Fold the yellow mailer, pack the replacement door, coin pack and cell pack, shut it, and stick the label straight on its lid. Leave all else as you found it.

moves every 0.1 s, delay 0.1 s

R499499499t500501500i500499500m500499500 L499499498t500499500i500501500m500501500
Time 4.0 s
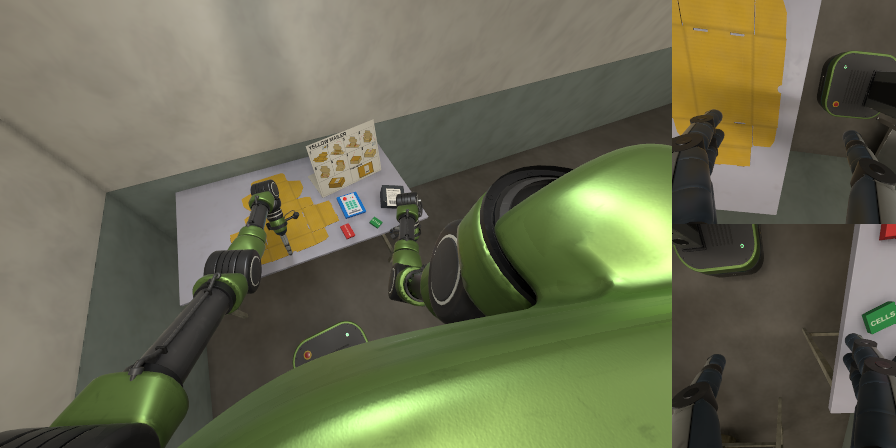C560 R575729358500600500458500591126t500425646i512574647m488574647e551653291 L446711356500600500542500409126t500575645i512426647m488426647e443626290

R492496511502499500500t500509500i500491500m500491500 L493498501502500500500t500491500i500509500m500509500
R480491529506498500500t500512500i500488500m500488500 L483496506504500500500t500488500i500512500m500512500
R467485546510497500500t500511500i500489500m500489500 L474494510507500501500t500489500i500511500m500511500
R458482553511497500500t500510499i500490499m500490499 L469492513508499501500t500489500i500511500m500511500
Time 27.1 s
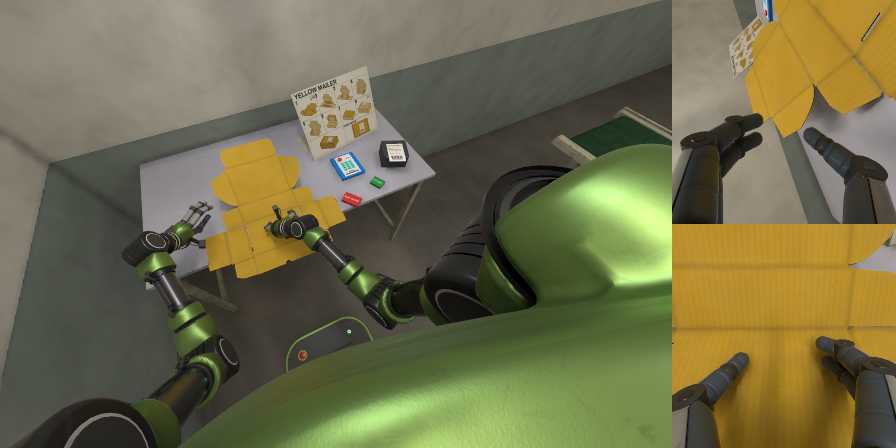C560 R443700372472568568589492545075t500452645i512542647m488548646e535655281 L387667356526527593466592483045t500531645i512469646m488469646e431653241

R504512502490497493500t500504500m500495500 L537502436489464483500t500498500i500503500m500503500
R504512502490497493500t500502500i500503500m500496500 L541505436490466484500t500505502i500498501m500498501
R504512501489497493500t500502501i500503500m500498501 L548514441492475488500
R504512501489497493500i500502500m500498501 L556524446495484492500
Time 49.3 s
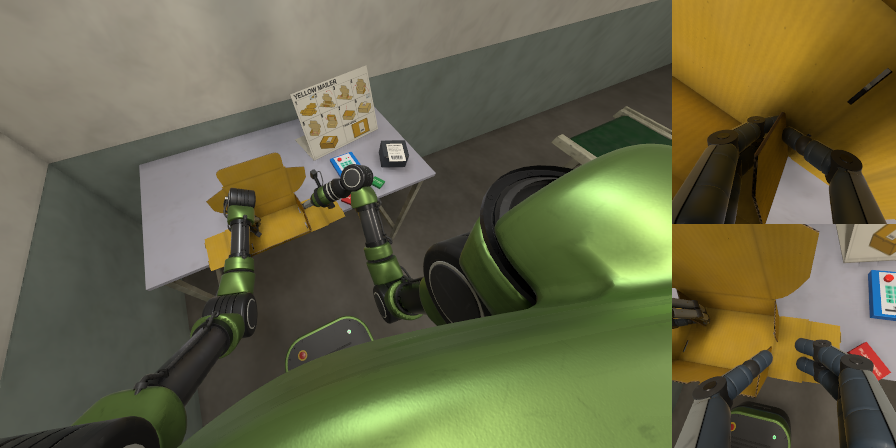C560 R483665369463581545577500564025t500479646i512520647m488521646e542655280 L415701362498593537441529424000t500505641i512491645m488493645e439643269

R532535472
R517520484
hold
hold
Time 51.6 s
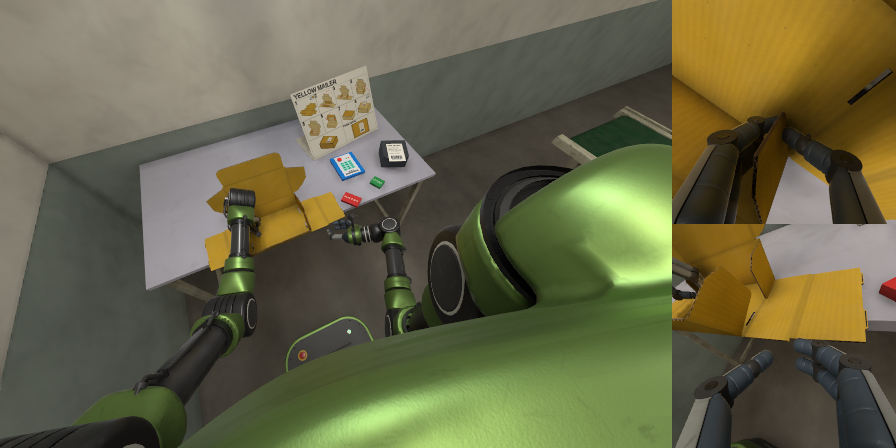C560 R497707362427543553566525571022t500480646i512519647m488520646e545656265 L415701362498593537441529425000t500505641i512491644m488493645e439643269

R487495527510520497500t500497500i500503500
R490475521507515485500t500496500i500504500m500504500
R493461511501508477500t500496500i500504500m500504500
R494456505495505475500t500496500i500504500m500504500
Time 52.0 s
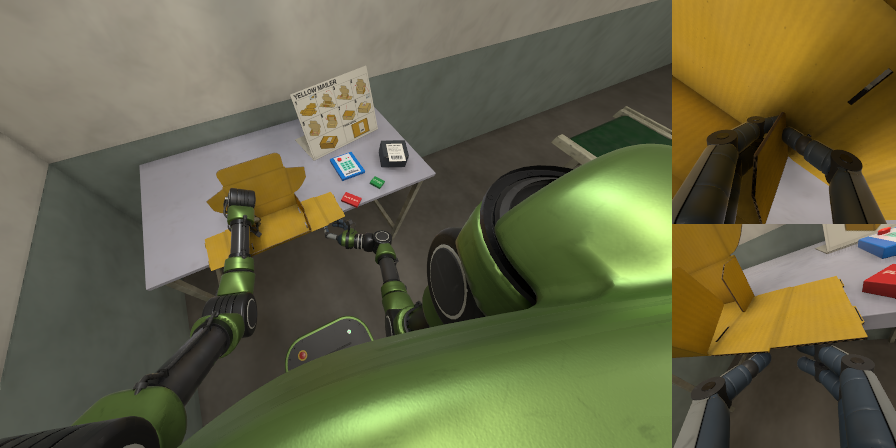C560 R494706370440538571580516559029t500476646i512522647m488523646e546656260 L415701362498593537441529425000t500505641i512491644m488493645e439643269

R493454502489505477500t500494500i500505500m500504500 L500512497
R491454501485506480500t500493500m500503500
R489456500483507484500t500491500i500505500m500505500
R485457500481508487500t500492500
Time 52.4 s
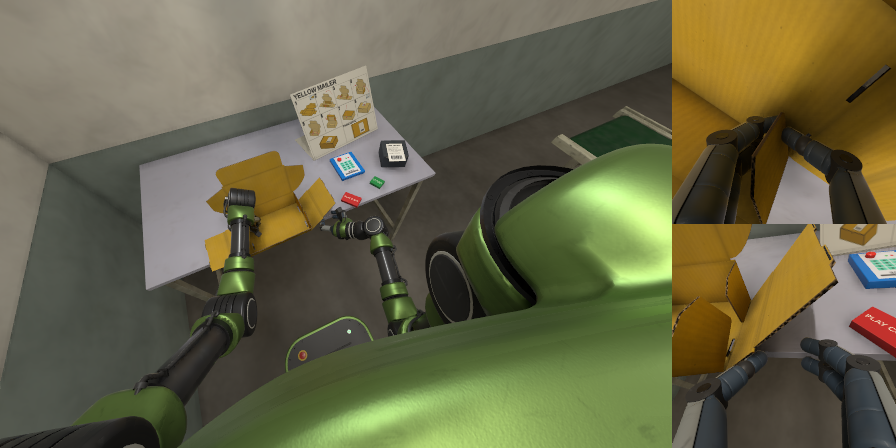C560 R492693371456559568584501553039t500471645i512527647m488527646e548655259 L414701362498593537441529425000t500505641i512490645m488493645e439643270

R477459500480509488500t500491500i500505500m500506500
R471462500479509489500t500493500m500504500
R475472500485507492500t500494500
R485484500491504495500t500497500
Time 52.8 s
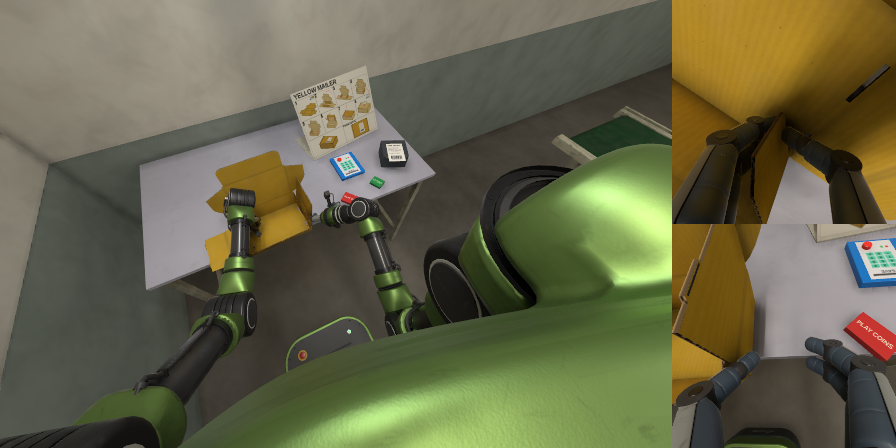C560 R486681371471577557589500546052t500463645i512532647m488532646e546656269 L414701362498593537441529425000t500505641i512490645m488493645e439643270

hold
Rt500499500
Rt500500501
Rt500501500
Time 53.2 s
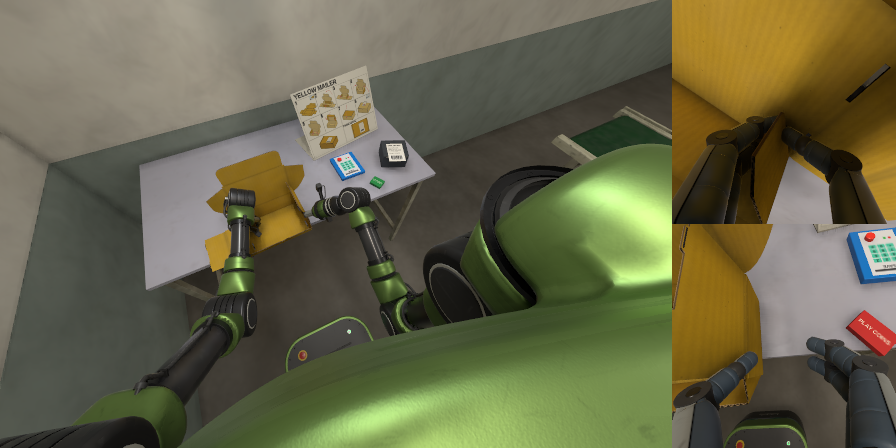C560 R484678370474581553590500544053t500462645i512533647m488533646e545656271 L414701362498593537441529425000t500505641i512490645m488493645e439643269

R499500499494504503500t500502500i500499500m500498500
R498502498484511507500t500502500i500501500m500501500
R498503498474518511500i500502500
R498504497468522512500m500502500
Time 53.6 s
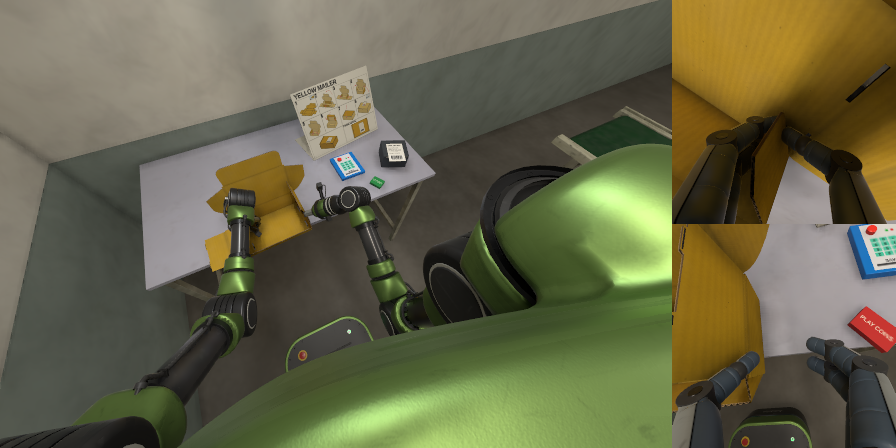C560 R484679370474583549591505540050t500465645i512532647m488532646e544656272 L415701362498593537441529425000t500505641i512490645m488493645e439643270

R499504497465524513500t500499500i500502500m500502500
R499505497465524514500t500498500
R499505497465524514500t500497500i500502500m500502500
R500505497465524514500
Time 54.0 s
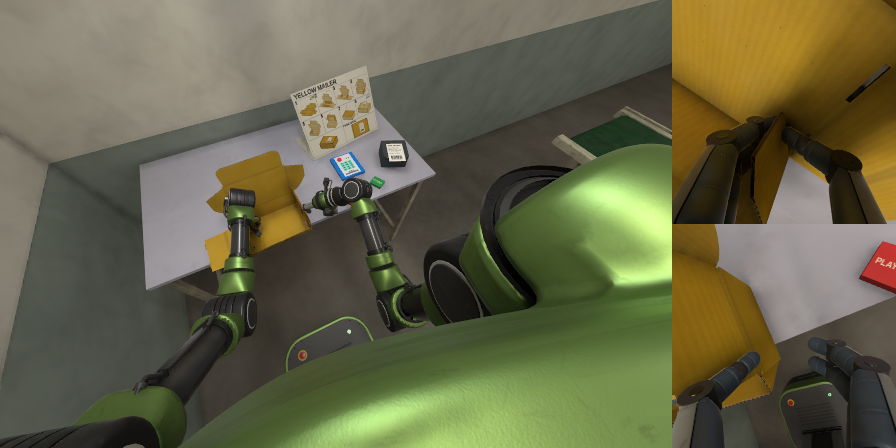C560 R483681368469593520595530505053t500464646i512534647m488534646e543655279 L415701362498593537441529425000t500505641i512490645m488493645e439643269

R499505496467524515500t500496500i500503500m500503500
R498505494471526516500t500495500
R497506491476528517500t500493500i500505500m500505500
R496506489480530517500t500493500
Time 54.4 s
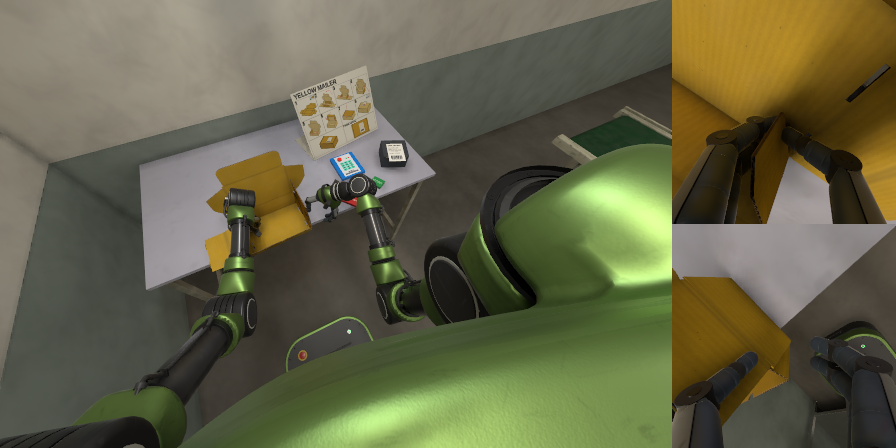C560 R483682367458591498587540472057t500462645i512537647m488536646e543655281 L415701362498593537441529425000t500505641i512490645m488493645e439643269

R494506487484531518500t500491499i500505500m500505500
R494506487486531518500
R491506487489533519500t500493500i500504500m500504500
R488506488493535520500
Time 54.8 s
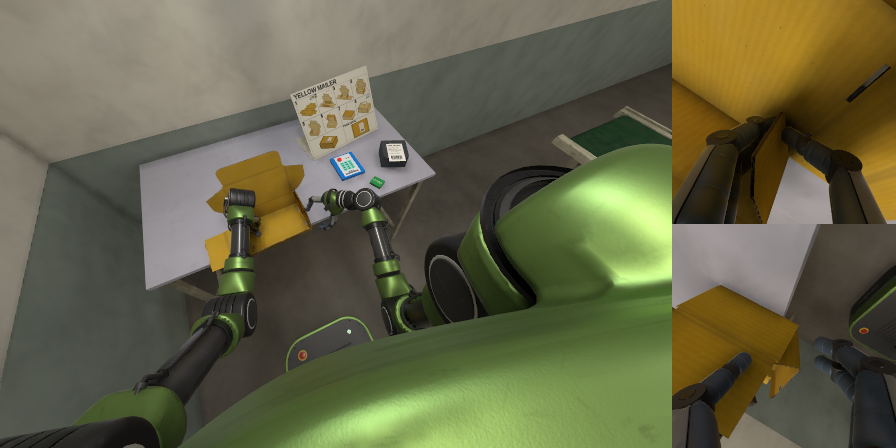C560 R481684363438578498559545433071t500453645i512542647m488542646e546656267 L415701362498593537441529425000t500505641i512490645m488493645e439643269

R487505492498530518500t500503501i500498500m500498500
R488503500503520514500t500510500i500494500m500494500
R488501508507510510500t500519499i500487499m500487499
R488500514508503507500t500528495i500480497m500480497
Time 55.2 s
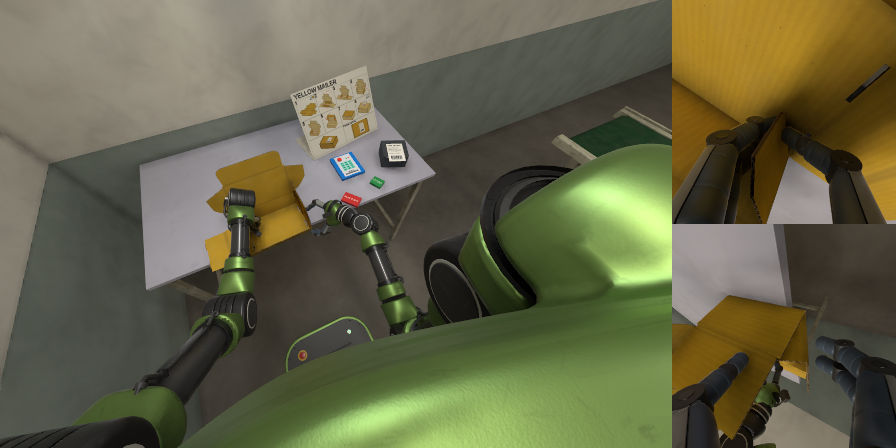C560 R477685362426565517527552419067t500456645i512540647m488540646e550655256 L415701362498593538441529425000t500505641i512490645m488493645e439643270

R487500512509495503500t500499500i500503500m500503500
R485499506509484498500t500490501m500509501
R482499501507475493500t500483502i500515501m500514501
R480500498504470488500t500487501i500513501m500509500
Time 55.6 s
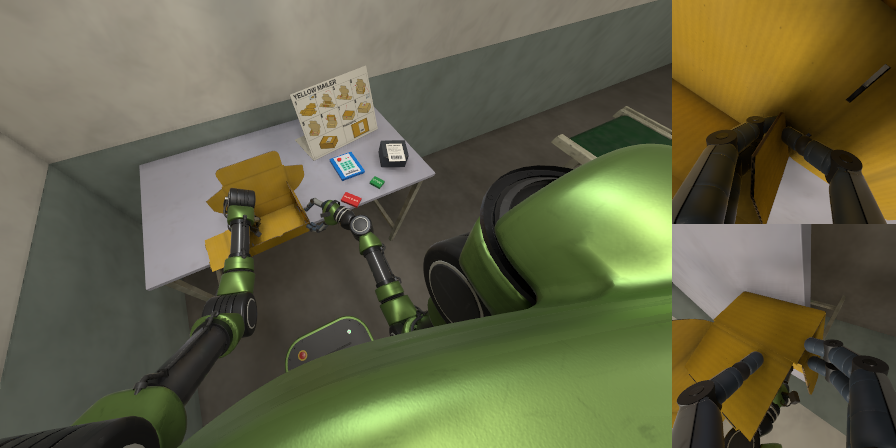C560 R474684365423561520527559424052t500465645i512532645m488536646e549655259 L414701362498593537441529424000t500505641i512490645m488493645e438643270

R478502497498471483500t500491500i500511501m500504500
R478506497491475478500i500509501
R479510498484482474500t500499501i500502502
R482513500478489473500t500508500i500494501m500493500
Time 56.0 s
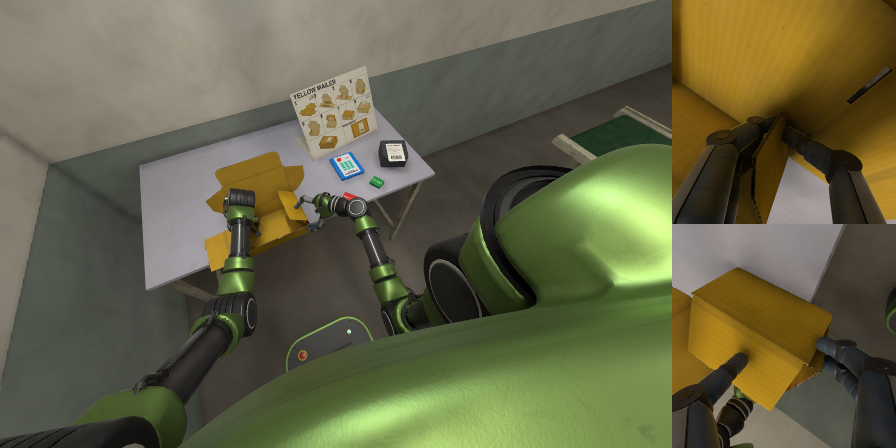C560 R469684364431573499557553438077t500451645i512543645m488548646e544656273 L414701362498593537441529424000t500505641i512491644m488493645e438643270

R487511499481491473500t500509500i500492501 L501512497498501500500
R495507496489487475500t500510500i500491501m500489501
R500508493499481475500i500489500m500488500
R504507495509474477500t500509501
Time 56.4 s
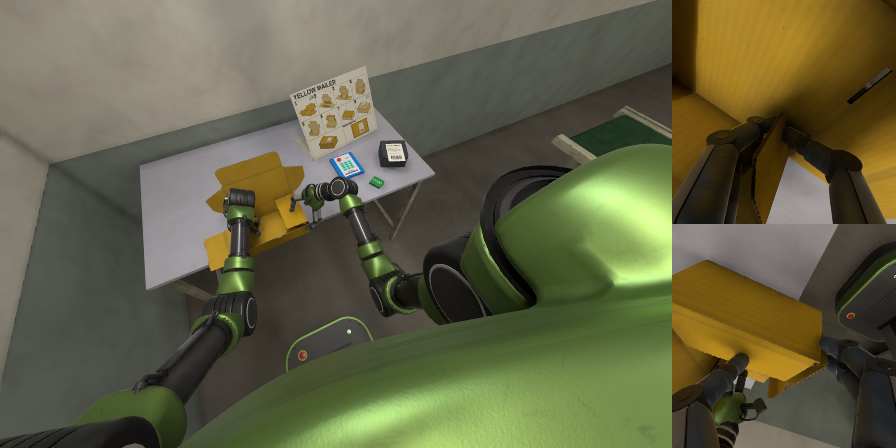C560 R466685365454586478576525440076t500453644i512546646m488545646e537654288 L414701362498593537441529424000t500505641i512491644m488493645e438643270

R505507497516470480500t500509501i500492500m500498500
R505509499520468484500t500510500i500499500m500499500
R504509502522467488500t500507501i500505501m500502500
R502510504522467492500t500509501
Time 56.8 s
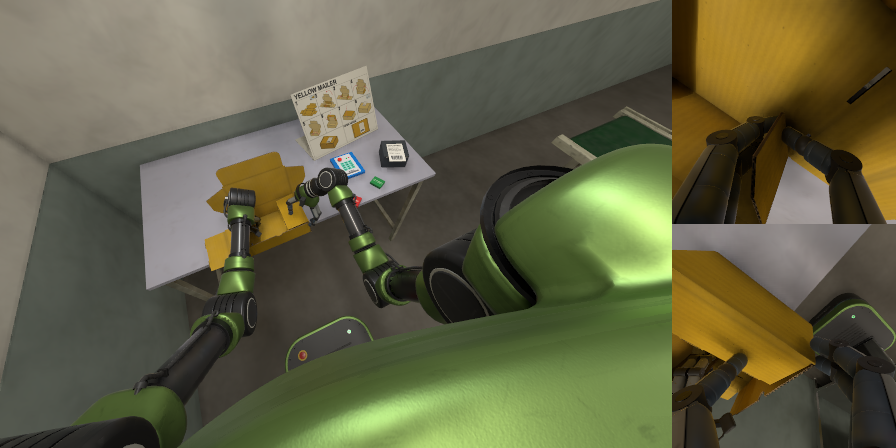C560 R468685365477596485593517467070t500451645i512536646m488540646e534652292 L414701362498593537441529424000t500505641i512491644m488493645e439643270

R501510503516474495500t500510501
Rt500511501i500502500
Rt500511501
R502509497t500511501
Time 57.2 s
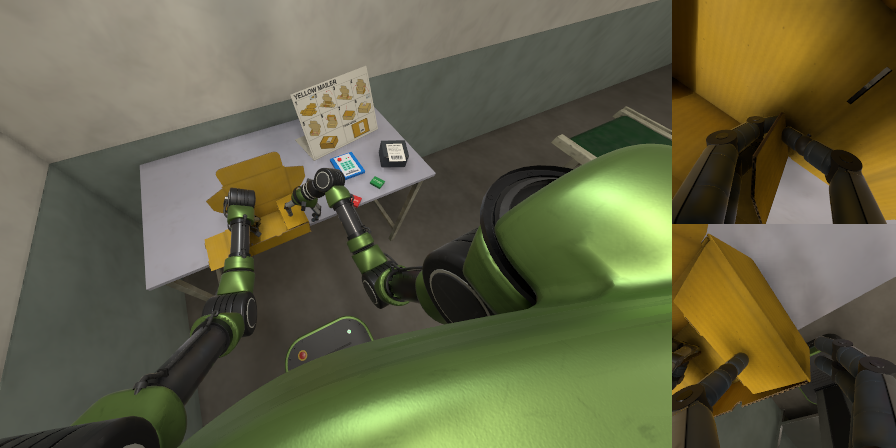C560 R468685367482598501598518498071t500453645i512541647m488541646e534653292 L414701362498593537441529424000t500505641i512491644m488493645e439643270

Rt500512501
R500500500500500500500t500512501 L500500500500500500500
Rt500513501
hold
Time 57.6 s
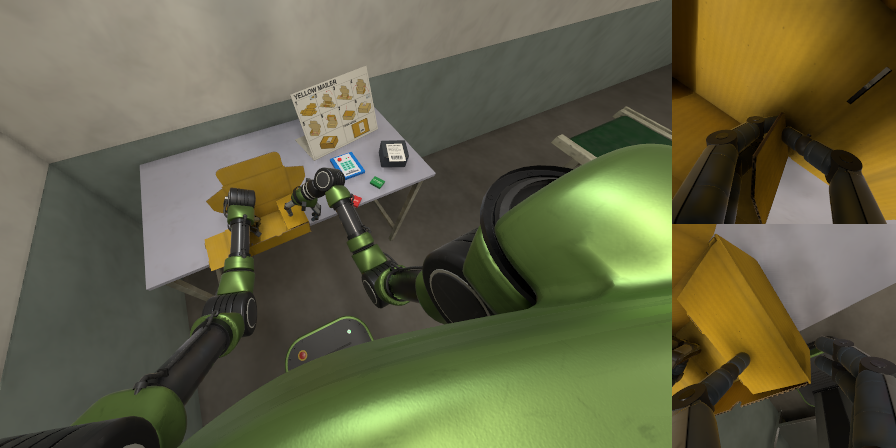C560 R468684367481598501598519499069t500456646i512542647m488541646e535653291 L415701362498593537442529424000t500505641i512491645m488493645e439643270

Rt500510500 L500501500
hold
Rt500507500
R504508498500497495500t500506500
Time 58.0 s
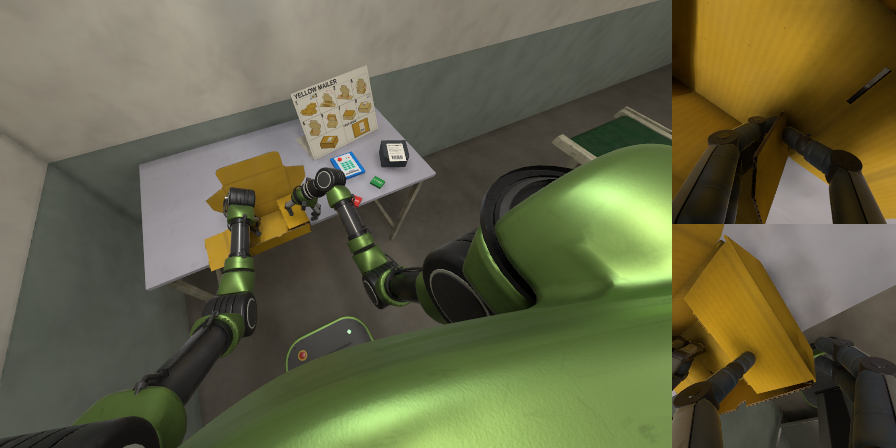C560 R468684367480598502598520500065t500460646i512542647m488541646e535653291 L415701362498593537442529424000t500505641i512491645m488493645e439643269

R507514497500494492500t500506500i500499500m500499500
R507517499506487492500
R506516503513478495500t500508499i500498500m500498500
R503518505522474501500t500506499i500497500m500497500
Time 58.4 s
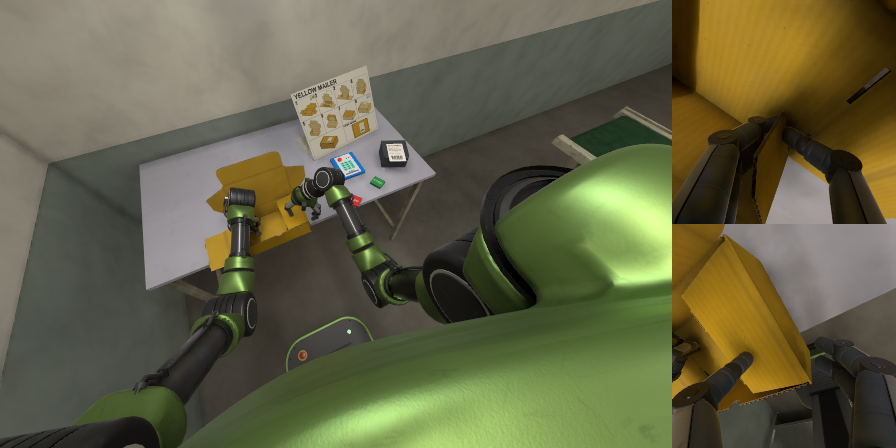C560 R468684367482598503598517505068t500456646i512541647m488541646e534652292 L415701362498593537442529424000t500505641i512491645m488493645e439643269

R500520506528474508500t500514498i500492499m500492499
R497523506527478508500t500523497i500485498m500485498
R496525506521483502500t500534493i500478496m500478496
R496528507514489492500t500533493i500481496m500481496
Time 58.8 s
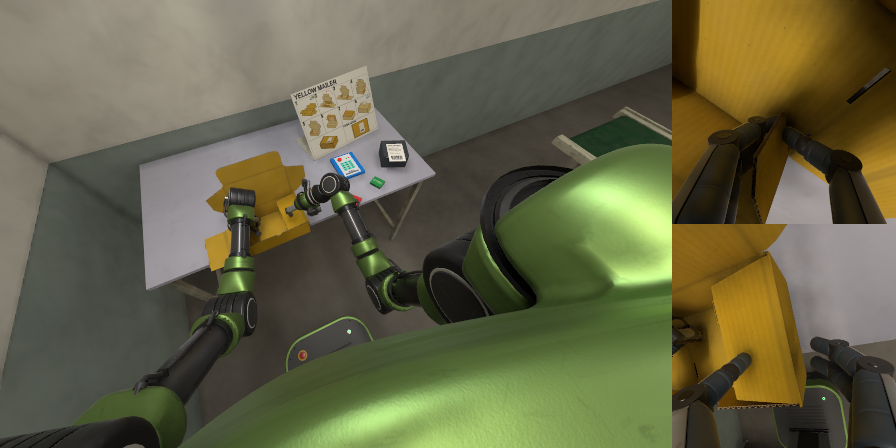C560 R467686371468592523591522535060t500457644i512534646m488534646e537654288 L415701362498593537442529424000t500505641i512491645m488493645e439643270

R498531508508494483500t500533494i500486497m500486497
R500535509505498478500t500525497i500494499m500492499
R501539509505500475500t500522499i500496500m500494500
R500503504499500501500t500529496i500489497m500488497 L500503504
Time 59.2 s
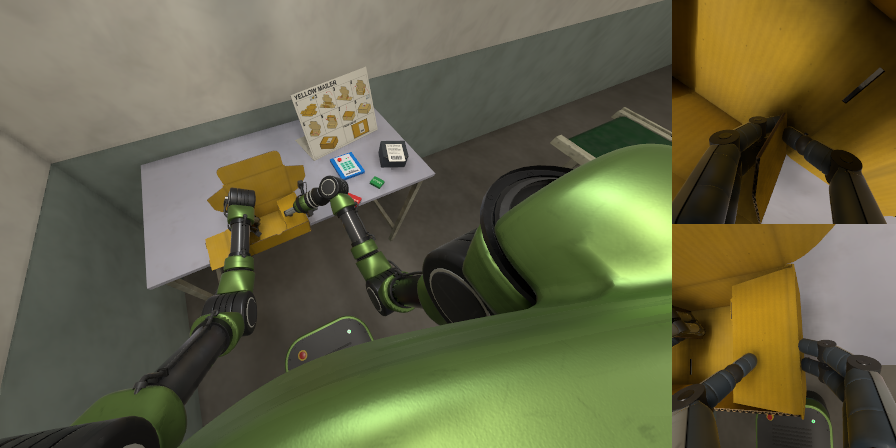C560 R464685373469590531587514548044t500463641i512524645m488525645e535654291 L414701364498593537442529424000t500506641i512492645m488492645e438643273

Rt500528497 L500503504499500500500
Rt500528496i500487496m500486496
Rt500523495i500486496m500485496
R500506500t500521495i500485496m500484496
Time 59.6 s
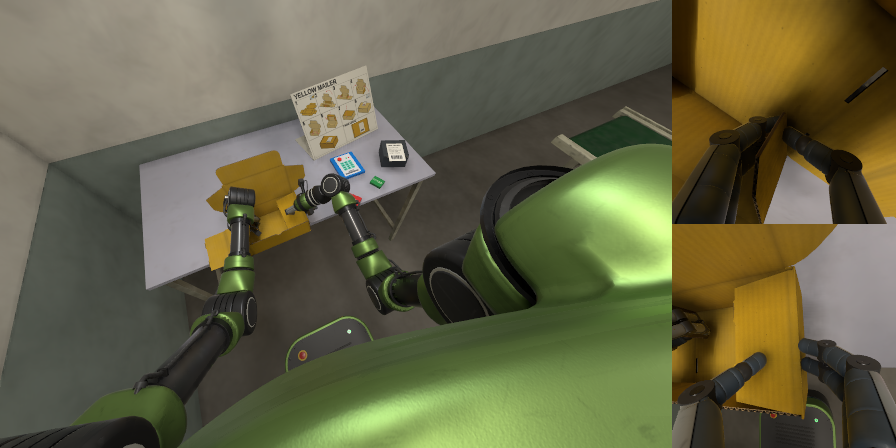C560 R464684372463589528586521547033t500474642i512524645m488525645e537654288 L414700362497593536442528424000t500506641i512492645m488493645e439643270

Rt500517496i500488497m500486497
Rt500510499i500492499m500490498
Rt500507500i500493499m500491498
R501508499500501497500t500515496i500486496m500483495
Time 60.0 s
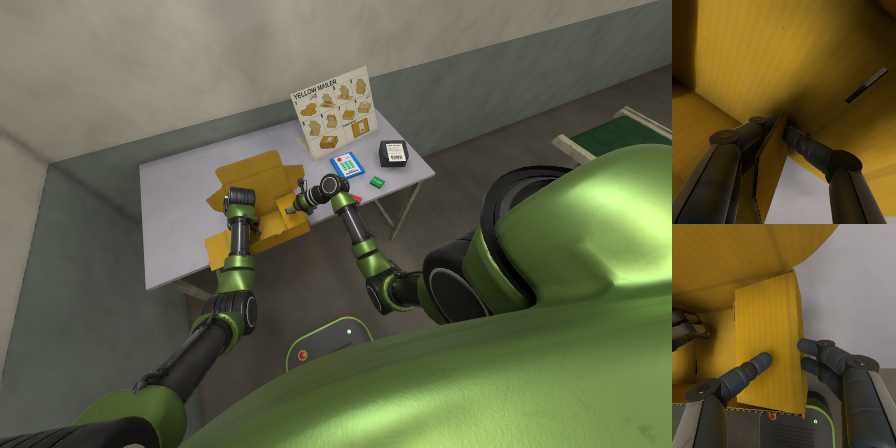C560 R464684372464589530586519547028t500479642i512523645m488525646e537654288 L414701362497593536442528424000t500506641i512492645m488493645e439643270

R502509499498502497500t500523491i500480493m500477492
R502509499496503498500t500524490i500479492
R502509499495504498500i500480493m500476492
R502510497494504498500t500516494i500482494m500477492 L500503500
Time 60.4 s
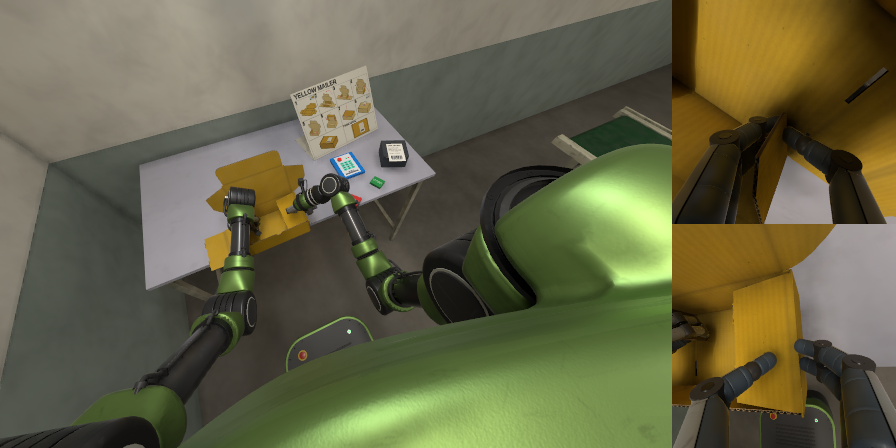C560 R465683372465589529587520544013t500490638i512518644m488522646e537654288 L414701362497593536442528424000t500506641i512492645m488493645e439643270

R502509496494504498500t500512496i500481493m500476491
R501509495494503499500t500508499i500482494
R502510495494503499500t500505500i500486495m500480493 L499504500
R502510495493504499500t500503501i500488496m500483494
